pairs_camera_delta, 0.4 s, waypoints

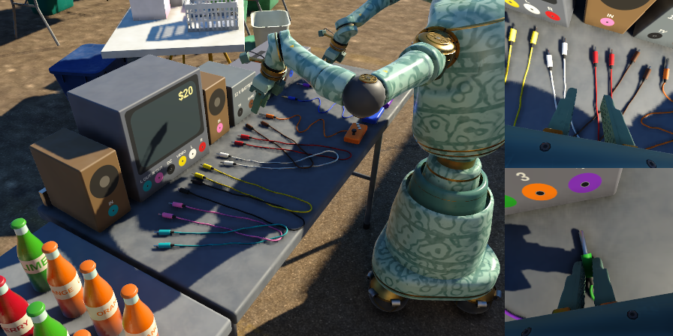R 298 -400 1869, -29 65 70, 49 -53 69, 11. L 19 -182 1320, -27 63 73, 53 -53 66, 32. Base. Camera 804, -4 -81 -59

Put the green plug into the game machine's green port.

R: position x=-18 y=-30 z=-44 rotation rx=+0.0 ry=+0.9 rz=+0.8 grip=-11 | L: position x=+59 y=-47 z=+137 | base forward=+0 left=+0 turn_left=+0.0
